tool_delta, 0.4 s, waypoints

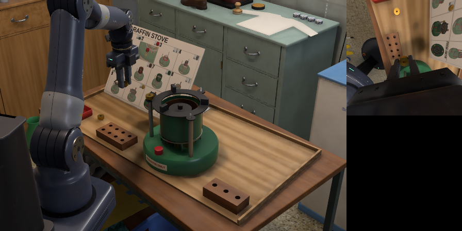R -178 734 1463, 0 100 1, 60 0 80, 25. Base. Camera 946, -1 51 86, 100 2 0

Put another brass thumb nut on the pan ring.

R417535452500500443476 B500500500
